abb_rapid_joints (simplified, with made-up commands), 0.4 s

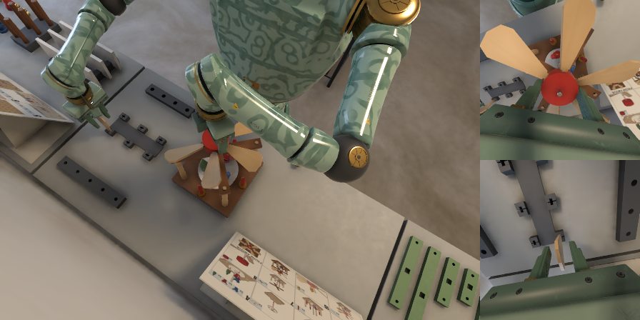R joints 44 48 -43 88 95 -112 -28, 483 -361 89, 0 0 -100, 100 0 0, 36. L joints 78 19 -71 110 131 -138 -71, 398 42 258, -1 0 -100, 50 86 0, 67. Torso joints 348. Base. Camera 642 237 832, -36 -18 -92, -54 84 5
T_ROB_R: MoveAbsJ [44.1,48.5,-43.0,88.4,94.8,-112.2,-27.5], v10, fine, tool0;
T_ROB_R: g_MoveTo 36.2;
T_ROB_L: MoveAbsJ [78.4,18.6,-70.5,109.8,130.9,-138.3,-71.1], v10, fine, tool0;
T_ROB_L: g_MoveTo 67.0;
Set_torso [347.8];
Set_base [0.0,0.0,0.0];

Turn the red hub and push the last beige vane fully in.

T_ROB_R: MoveAbsJ [42.5,47.2,-42.9,86.3,91.4,-108.9,-30.3], v50, fine, tool0;
T_ROB_L: MoveAbsJ [78.1,18.6,-70.3,109.8,130.7,-138.2,-71.3], v10, fine, tool0;
T_ROB_L: g_MoveTo 57.1;
Set_base [0.0,-0.2,0.0];
